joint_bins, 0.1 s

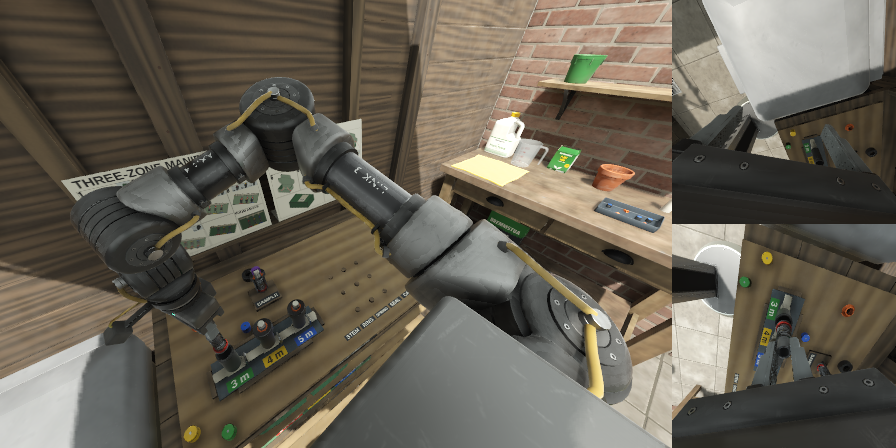R joints 110 -1 -107 103 -69 15 80, 450 1 235, 0 0 -100, 91 41 0, 18. L joints 141 46 -132 121 -72 27 -151, 440 354 346, 0 0 -100, 80 -60 0, 110. Torso joints 816. Base. Camera 115 -56 692, 58 -51 -64, -66 -75 0

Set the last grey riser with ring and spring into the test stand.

124 128 126 127 130 124 126 28 128 128 128 128 128 128 128 255 128 128 128 128
